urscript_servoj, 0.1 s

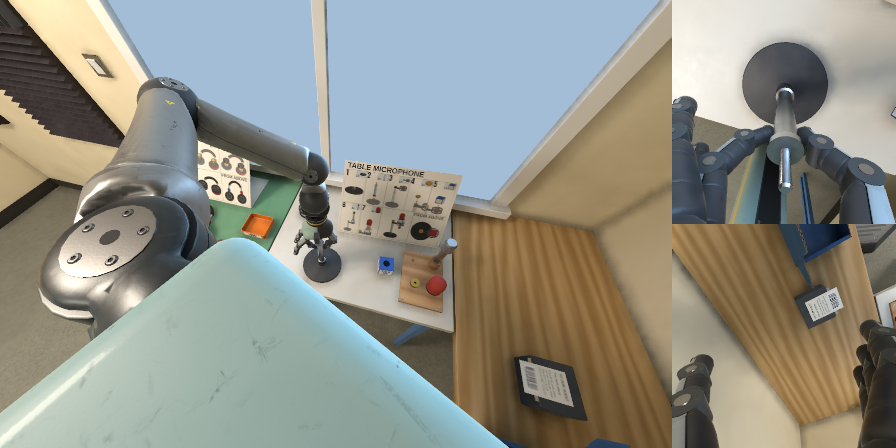R joints -3 130 -5 104 -70 36 20, 407 -536 473, 0 0 -100, 0 100 0, 126, tips 0 -75 145, 23 74 147, 0 74 147, -23 74 147. L joints 90 65 -121 122 -63 -16 -88, 367 317 154, -1 -1 -100, 62 -78 0, 15, tips 0 18 144, 23 -81 144, 0 -15 146, -23 -78 145. Torso joints 876. Base. Head 38 55. Camera 110 43 812, 45 36 -82, 62 -78 0
servoj([-0.0521, 2.2661, -0.0933, 1.8189, -1.2192, 0.6317, 0.3492]) # right
rq_move(0) # right
set_thumb([0.000, -0.075, 0.145]) # right
set_index([0.023, 0.074, 0.147]) # right
set_middle([0.000, 0.074, 0.147]) # right
set_ring([-0.023, 0.074, 0.147]) # right
servoj([1.5635, 1.1283, -2.1098, 2.1373, -1.0991, -0.2714, -1.5281]) # left
rq_move(224) # left
set_thumb([0.000, 0.018, 0.144]) # left
set_index([0.023, -0.081, 0.144]) # left
set_middle([0.000, -0.015, 0.146]) # left
set_ring([-0.023, -0.078, 0.145]) # left
set_torso([0.876])
set_base([0.000, 0.000, 0.0000])
set_head([0.6683, 0.9590])

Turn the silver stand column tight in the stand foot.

servoj([-0.0533, 2.2664, -0.0920, 1.8192, -1.2187, 0.6310, 0.3505]) # right
servoj([1.5738, 1.1313, -2.1194, 2.1319, -1.0945, -0.2663, -2.0168]) # left
rq_move(253) # left
set_thumb([0.000, 0.003, 0.138]) # left
set_middle([0.000, 0.007, 0.135]) # left
set_ring([-0.023, -0.078, 0.144]) # left
set_base([0.000, 0.000, -0.0005])
set_head([0.6657, 0.9587])
